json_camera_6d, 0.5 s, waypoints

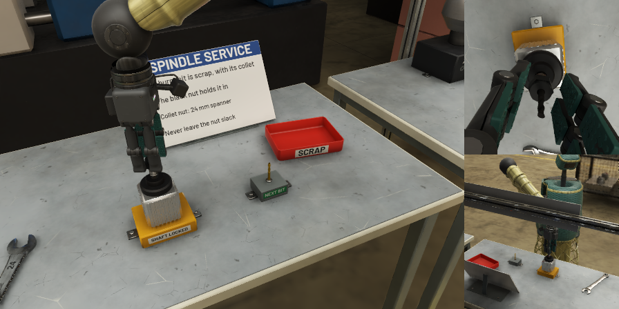R -153 2 674, 4 82 57, -2 57 -82, 36. Base. Camera 568, -5 -81 -58
{"arm": {"position": [-0.153, 0.002, 0.674], "rotation": [0.999, -0.025, -0.037, -0.016, 0.574, -0.819], "gripper": 0.036}, "base": [0.000, 0.000, 0.000]}

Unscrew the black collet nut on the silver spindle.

{"arm": {"position": [-0.153, 0.001, 0.674], "rotation": [0.494, 0.483, -0.723, -0.869, 0.312, -0.385], "gripper": 0.036}, "base": [0.000, 0.000, 0.001]}
